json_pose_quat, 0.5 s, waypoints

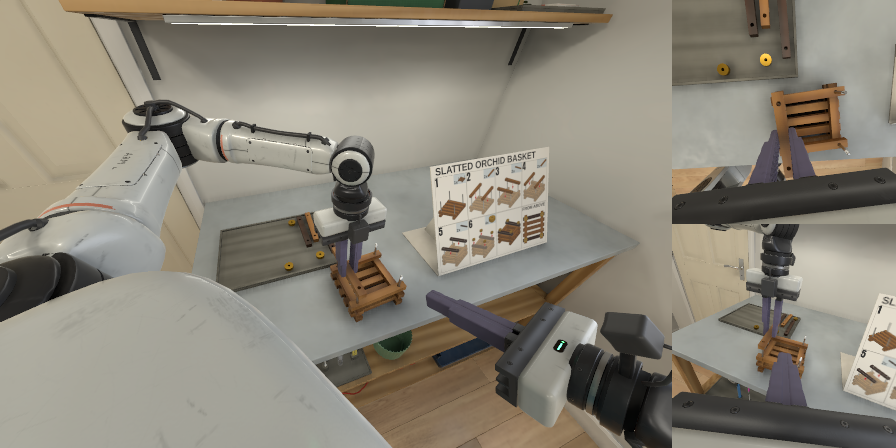R 395 75 181, 19 89 -42, 98 -21 0, 0. L 389 261 114, 0 0 -100, 91 -40 0, 17. Base. Head 43 40. Camera 132 58 519, 56 52 -64, 68 -73 0
{"right": {"position": [0.395, 0.075, 0.181], "rotation": [0.336, -0.656, -0.530, -0.419], "gripper": 0.000}, "left": {"position": [0.389, 0.261, 0.114], "rotation": [0.000, -0.838, -0.546, -0.002], "gripper": 0.017}, "base": [0.000, 0.000, 0.000], "head": [0.751, 0.699]}

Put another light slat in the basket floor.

{"left": {"position": [0.388, 0.261, 0.101], "gripper": 0.000}}
